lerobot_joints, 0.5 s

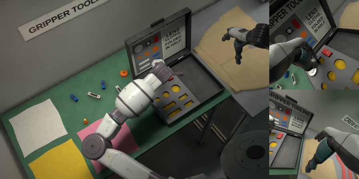R joints 144 52 -72 111 -100 97 -124, 705 -201 328, 0 0 -100, 100 0 0, 119, tips 21 -14 152, 30 130 154, 6 130 155. L joints 119 46 -68 111 61 -86 54, 781 131 117, -1 1 -100, -99 12 1, 16, tips 21 -39 153, 30 -75 154, 6 -75 154. Torso joints 283. Base. Camera -17 433 1490, 48 -10 -87, -27 -96 -4
{"right_j1.pos": 143.7, "right_j2.pos": 52.1, "right_j3.pos": -71.5, "right_j4.pos": 111.0, "right_j5.pos": -99.9, "right_j6.pos": 97.0, "right_j7.pos": -123.7, "right_grip.pos": 100, "right_thumb_x.pos": 21.3, "right_thumb_y.pos": -13.5, "right_thumb_z.pos": 151.9, "right_index_x.pos": 30.0, "right_index_y.pos": 129.6, "right_index_z.pos": 153.6, "right_middle_x.pos": 5.7, "right_middle_y.pos": 130.2, "right_middle_z.pos": 154.5, "left_j1.pos": 118.9, "left_j2.pos": 45.6, "left_j3.pos": -68.4, "left_j4.pos": 110.8, "left_j5.pos": 60.7, "left_j6.pos": -86.4, "left_j7.pos": 54.0, "left_grip.pos": 13, "left_thumb_x.pos": 21.0, "left_thumb_y.pos": -38.8, "left_thumb_z.pos": 153.5, "left_index_x.pos": 29.9, "left_index_y.pos": -74.9, "left_index_z.pos": 154.4, "left_middle_x.pos": 5.7, "left_middle_y.pos": -75.3, "left_middle_z.pos": 154.2, "t1.pos": 283.1, "forward.pos": 0.0, "left.pos": 0.0, "turn_left.pos": 0.0}

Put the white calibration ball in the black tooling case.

{"right_j1.pos": 143.7, "right_j2.pos": 52.2, "right_j3.pos": -71.5, "right_j4.pos": 111.0, "right_j5.pos": -99.9, "right_j6.pos": 96.9, "right_j7.pos": -123.7, "right_grip.pos": 100, "right_thumb_x.pos": 21.2, "right_thumb_y.pos": -13.5, "right_thumb_z.pos": 151.9, "right_index_x.pos": 30.0, "right_index_y.pos": 129.5, "right_index_z.pos": 153.6, "right_middle_x.pos": 5.7, "right_middle_y.pos": 130.2, "right_middle_z.pos": 154.5, "left_j1.pos": 117.1, "left_j2.pos": 43.5, "left_j3.pos": -69.3, "left_j4.pos": 109.3, "left_j5.pos": 57.8, "left_j6.pos": -84.9, "left_j7.pos": 54.6, "left_grip.pos": 0, "left_thumb_x.pos": 21.0, "left_thumb_y.pos": -45.8, "left_thumb_z.pos": 151.5, "left_index_x.pos": 29.9, "left_index_y.pos": -70.9, "left_index_z.pos": 153.4, "left_middle_x.pos": 6.0, "left_middle_y.pos": -71.4, "left_middle_z.pos": 152.6, "t1.pos": 283.1, "forward.pos": 0.0, "left.pos": 0.0, "turn_left.pos": 0.0}
